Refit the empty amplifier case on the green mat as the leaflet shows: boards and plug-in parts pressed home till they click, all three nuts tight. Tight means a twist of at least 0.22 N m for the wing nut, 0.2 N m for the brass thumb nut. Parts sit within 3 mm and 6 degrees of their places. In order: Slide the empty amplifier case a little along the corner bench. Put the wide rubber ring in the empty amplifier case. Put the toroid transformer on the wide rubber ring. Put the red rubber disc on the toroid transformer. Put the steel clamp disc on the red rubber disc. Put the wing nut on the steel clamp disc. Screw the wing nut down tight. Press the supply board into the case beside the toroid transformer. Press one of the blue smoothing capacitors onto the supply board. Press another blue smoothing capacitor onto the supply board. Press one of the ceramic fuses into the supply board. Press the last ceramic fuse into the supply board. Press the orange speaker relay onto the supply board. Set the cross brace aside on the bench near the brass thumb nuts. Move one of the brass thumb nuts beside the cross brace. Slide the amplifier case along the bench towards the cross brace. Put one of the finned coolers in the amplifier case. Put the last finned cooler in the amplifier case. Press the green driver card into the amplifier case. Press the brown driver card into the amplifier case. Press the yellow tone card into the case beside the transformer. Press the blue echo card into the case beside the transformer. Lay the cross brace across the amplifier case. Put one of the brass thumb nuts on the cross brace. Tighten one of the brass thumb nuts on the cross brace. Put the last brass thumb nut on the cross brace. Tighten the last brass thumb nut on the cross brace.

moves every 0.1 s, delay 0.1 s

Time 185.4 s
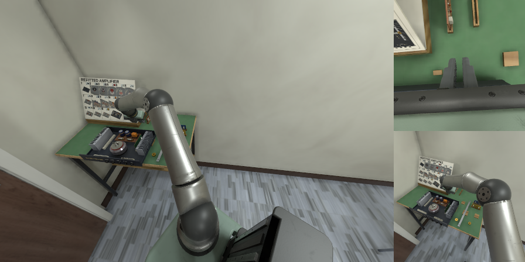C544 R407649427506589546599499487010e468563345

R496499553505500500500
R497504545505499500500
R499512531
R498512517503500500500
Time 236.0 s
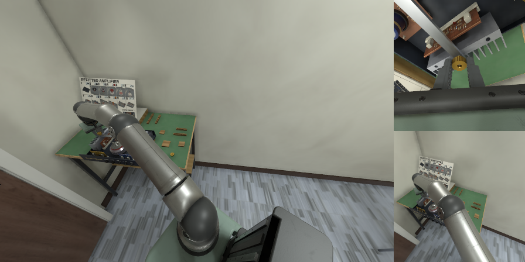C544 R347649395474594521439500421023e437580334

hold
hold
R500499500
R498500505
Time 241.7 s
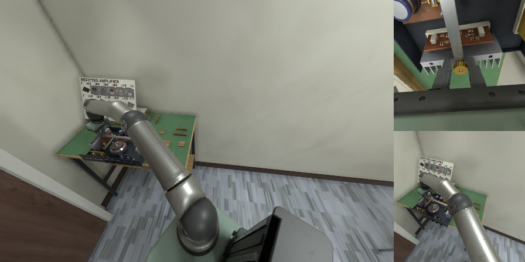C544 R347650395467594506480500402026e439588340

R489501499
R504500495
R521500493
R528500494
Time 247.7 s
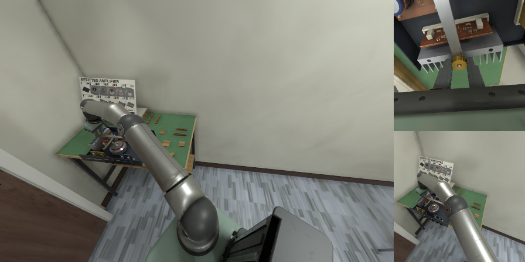C544 R347650395467594509473500404023e440585339

R500500500500516500500
R501500500499516500500
R501500500500517500500
R501500500500517500500
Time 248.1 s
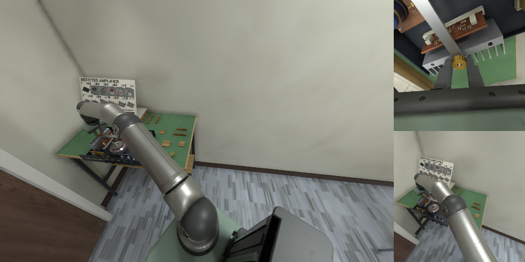C544 R347650395470594517451500413022e439581336

R501500500500517500500
R500500500499517500500
R500500500499516500500
R500500500500511500500
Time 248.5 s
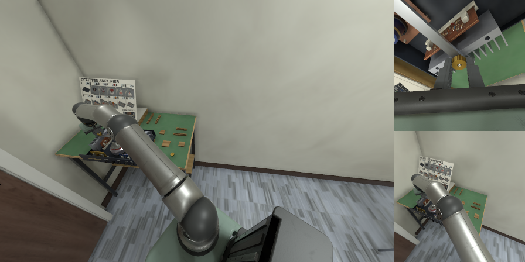C544 R347650395475594523432500427022e437580333

hold
hold
R500500500499508500500
R500500500500515500500
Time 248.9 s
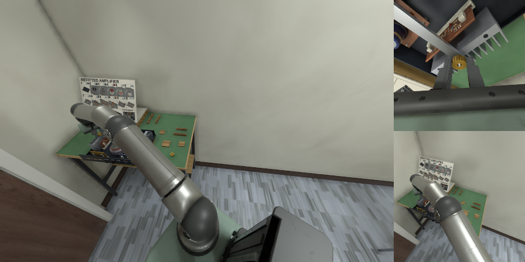C544 R347650395478594525425500434023e435580331

R500500500500518500500
R501500500500518501500
R501500500500518501500
R500500500500517500500
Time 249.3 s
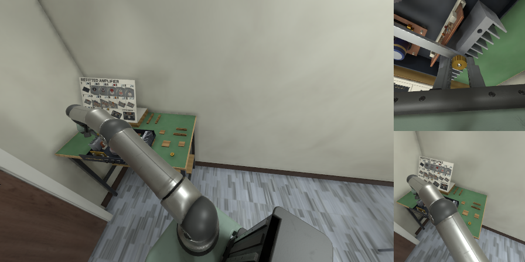C544 R347650395484594530412500453024e432581328

R500500500499511500500
hold
hold
R500500500500500500517
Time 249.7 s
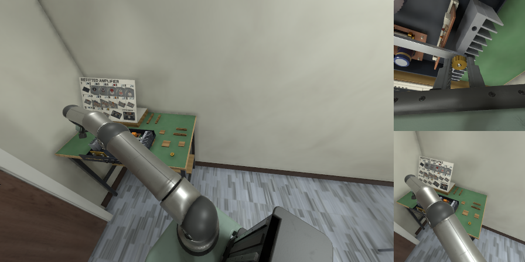C544 R347650395488594532406500465024e429584327

hold
hold
hold
R500497500
R502483500
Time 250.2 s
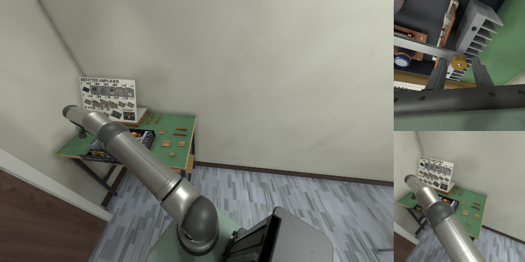C544 R347650395488594532406500465041e429584327

R507470499
R523477496498500499500e521465502
R538492492497499499500
R548498490496499499500
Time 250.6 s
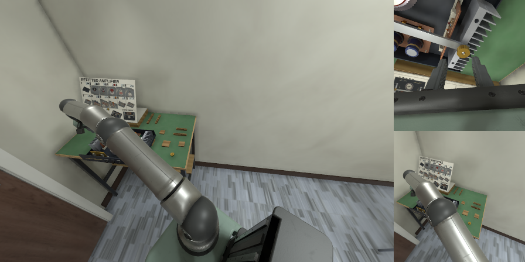C544 R354641394488595530407500464041e438569327

R551499487495500498500
R554501488495500497500
R554501488495499498500
R553500488495499498500
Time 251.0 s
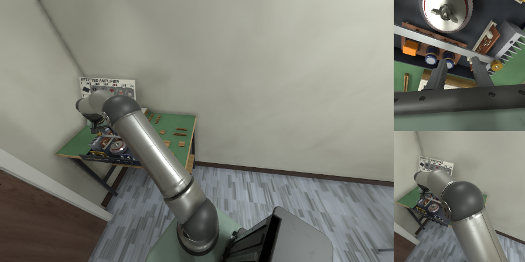C544 R374641389490596525407500464041e450555325

R553500489495500498500
R554500489495500498500
R554500489495500497500
R553500488495500497500
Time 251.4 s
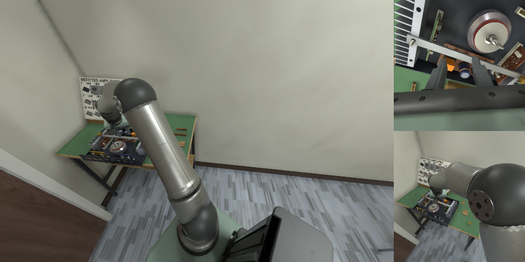C544 R398641384492598518407499463041e464543321

R553501488495499498500
R554500489495499498500
R554500489495500498500
R553500489496500498500
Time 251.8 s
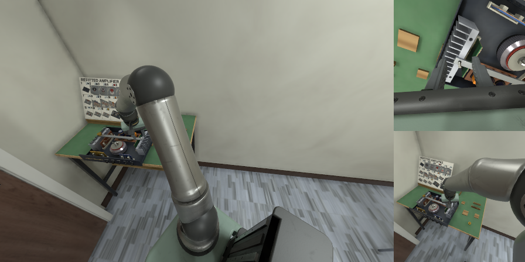C544 R421641378495599511407499462041e477534316

R553500489496500497500
R552501489495500497500
R552503489495499498500
R547511490496499498500
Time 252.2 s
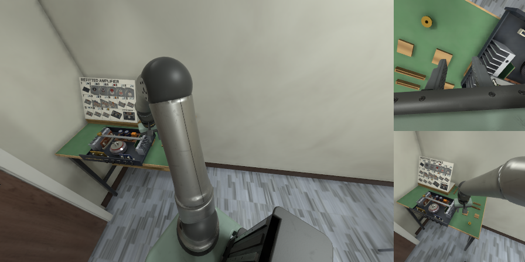C544 R448641373498600504407500462041e490528308

R539521491497500498500e512500504
R526530495497500499500
R515534497
R506536499
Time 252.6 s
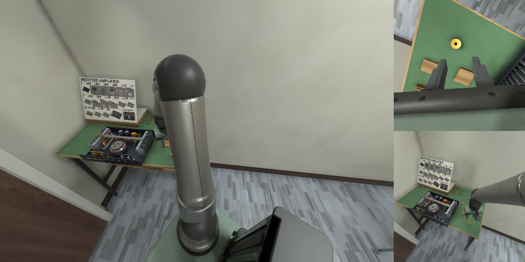C544 R462650370499600500408499462041e493529311

R502534499500500499500
R500523500
R500509500
hold
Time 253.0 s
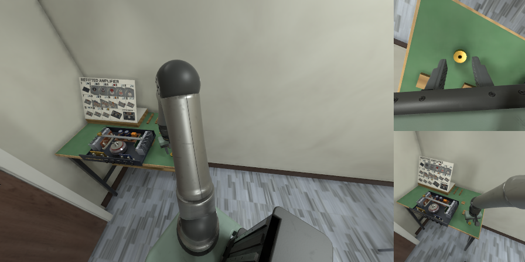C544 R463664369500600499408500461041e490534320

hold
R499507499
R499515498
R499517499
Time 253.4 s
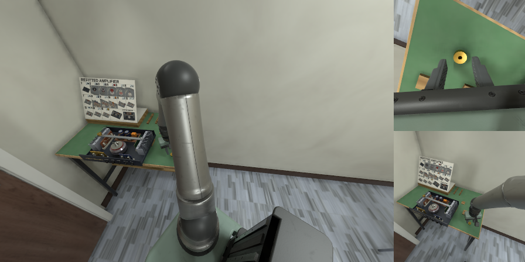C544 R463665369500600499408500461041e490534321

R500515500
R500509500
hold
hold
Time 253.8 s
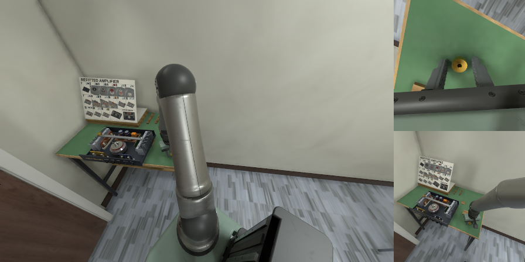C544 R463671369500600499408500461041e488537325

hold
R500500500500500500460
hold
hold
hold
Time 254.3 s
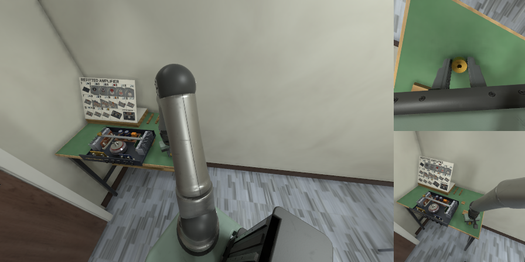C544 R463671369500600499408500461023e488537325

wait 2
R500498500
R500487500
R500475500
R500469500
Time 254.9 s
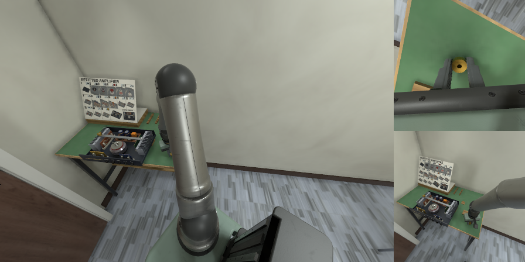C544 R463669368500600499408500461023e489536323

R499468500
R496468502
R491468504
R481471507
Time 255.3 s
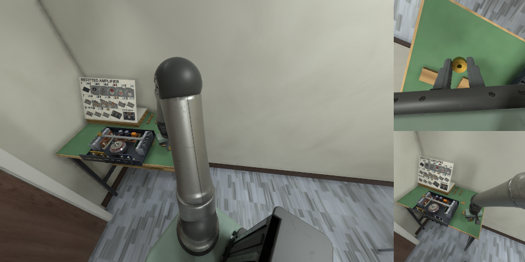C544 R462653369500600500408500461023e492530312

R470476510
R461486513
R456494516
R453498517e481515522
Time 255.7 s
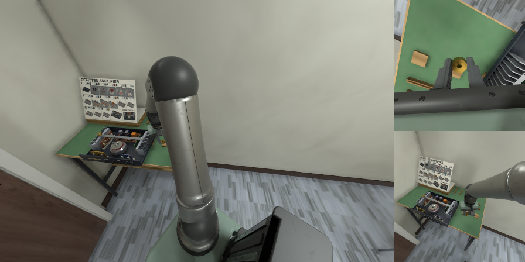C544 R450644373500600499408500461022e488530313

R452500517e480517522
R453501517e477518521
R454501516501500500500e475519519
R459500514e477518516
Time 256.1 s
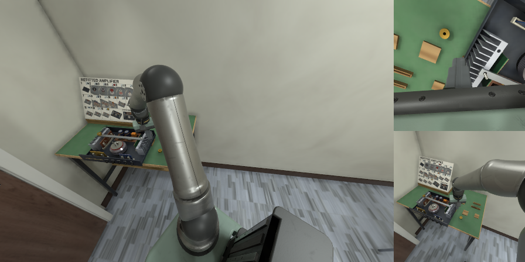C544 R427644382501600499408500461000e476540325

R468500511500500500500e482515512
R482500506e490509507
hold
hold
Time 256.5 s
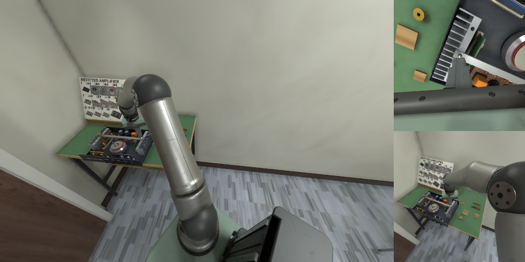C544 R416644386501600499408501462000e471544328

hold
R514494495500500500540
R529489490500500500540
R541492486501500501538
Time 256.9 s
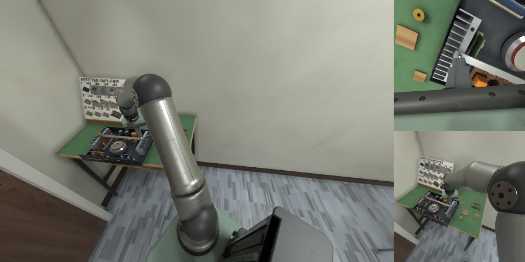C544 R418643385501600499408501462003e473543327

R546501484
R544512485500501500500
R536523488
R522532492
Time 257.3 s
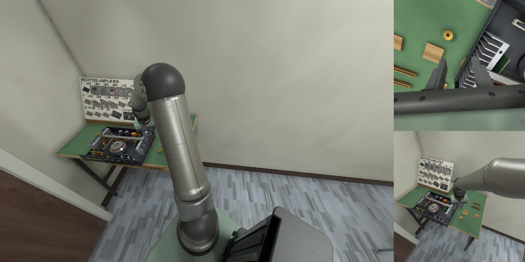C544 R438645378500600500407500462041e484534319

R511536496
R504537499
R501533500
R500519500
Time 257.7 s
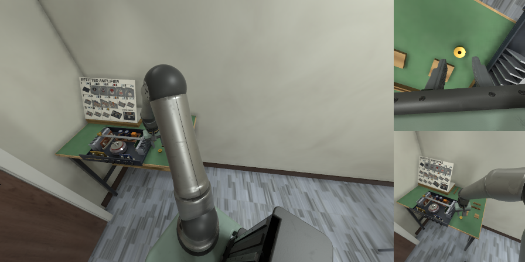C544 R443659376500600500407500462041e482537323

R500506500
hold
hold
R499508500
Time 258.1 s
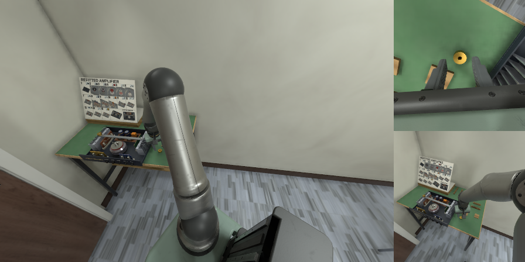C544 R443664376500600500407500462041e480539326

R499516499
R500518500
R500514500
R500508500
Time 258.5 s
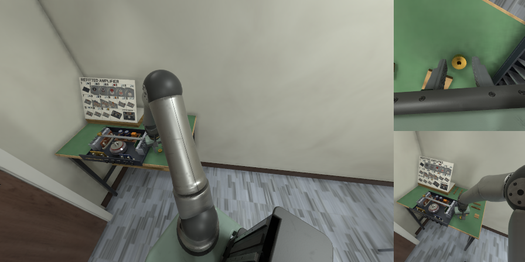C544 R443669376500600500407500462041e479542329

R500503500
hold
hold
R500500500499500500460
hold
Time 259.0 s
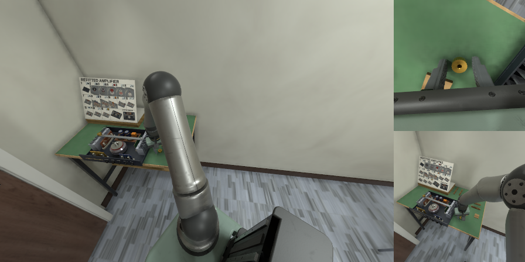C544 R443671376500600500407500462041e478543330

hold
hold
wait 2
R500497500
R500486500
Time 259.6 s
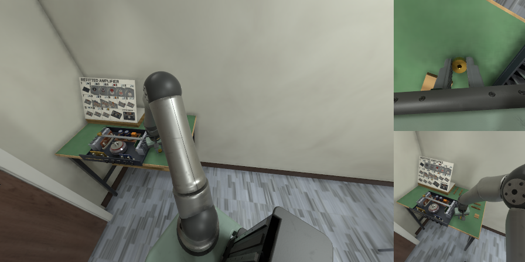C544 R443671376500600499407500462022e478543330

R500475500
R500469500
R499468500e512487485
R496467501
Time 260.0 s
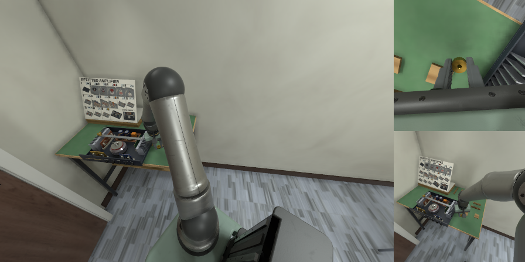C544 R443660376500600500407500462022e481539325

R492467503
R481471507500499500500
R470477511
R460487514
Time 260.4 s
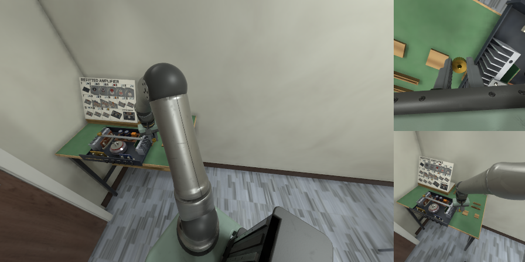C544 R437646378500600500408500462022e483535320

R455495515
R459500514500500499500
R467500512
R482500507
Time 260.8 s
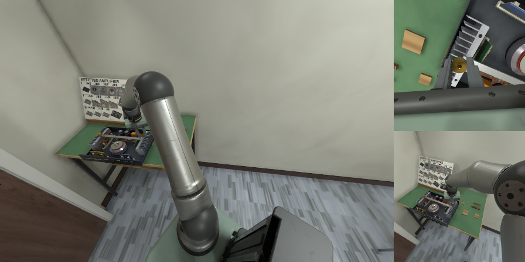C544 R419644384501600499408501462022e474542326

R495500502
R500500500
hold
hold
R500504500
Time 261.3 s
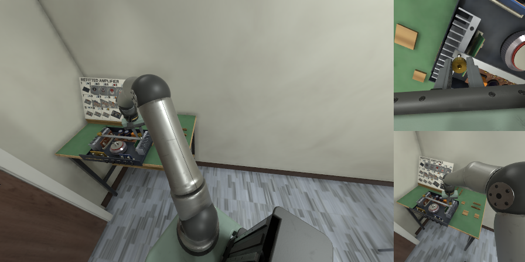C544 R416644386501600499408501462022e471544328

R500507500
R500508500
R500507500
hold
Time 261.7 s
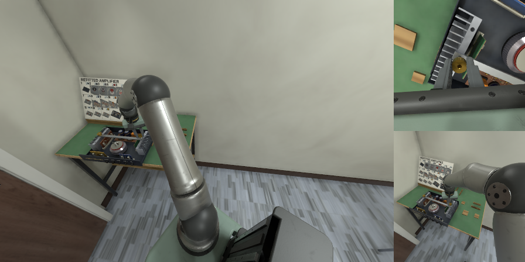C544 R416647386501600499408501462022e470545329

hold
hold
R500504500
R501508500
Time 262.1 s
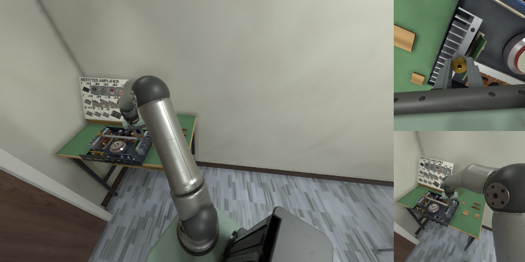C544 R416648386501600499408501462022e470545329

hold
hold
hold
R500501500500500500516
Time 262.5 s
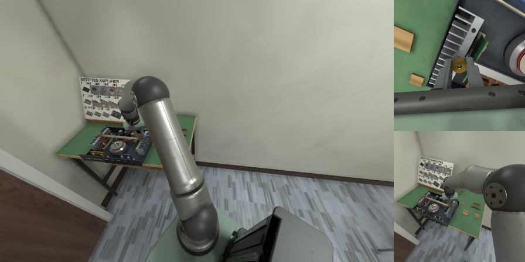C544 R416650386501600500408501462022e470546329

hold
hold
hold
R501500504
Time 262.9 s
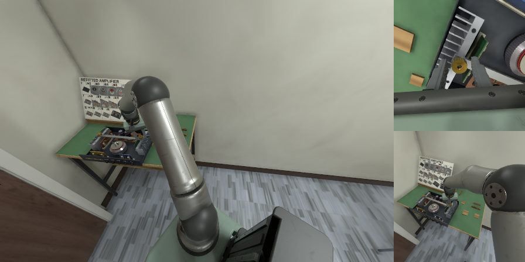C544 R416650386501600500408501462038e470546329

R502501512
R503501515
R503500512
R508500510
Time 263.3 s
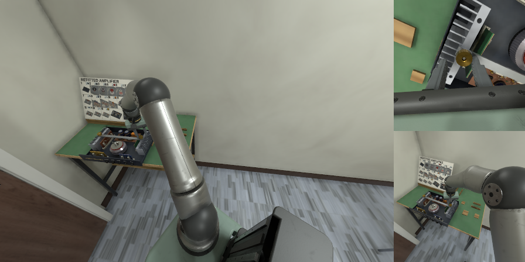C544 R417650391501600499408501462039e470548332

R515500510
R519500506
R515500499
R511500490
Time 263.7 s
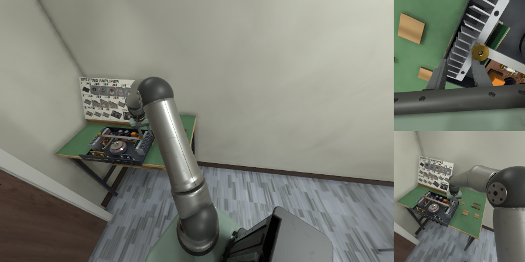C544 R423650393501600500407501462038e473547332

R511500479
R508500476
R501500481
R493500487
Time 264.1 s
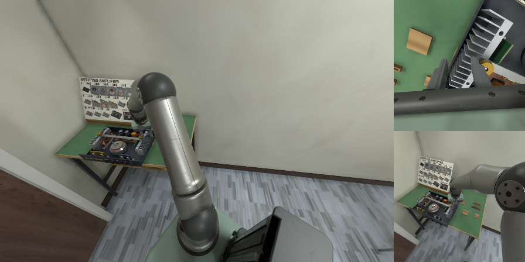C544 R426650386501600500407501462037e475542328

R484500489
R480500493e495503502
R480500501
R486499512
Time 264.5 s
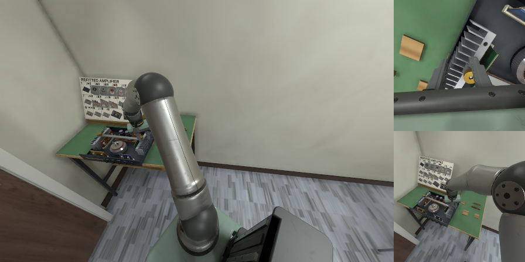C544 R420650382502600499408501461039e473543328

R488499523
R492499524
R499500518
R507500512
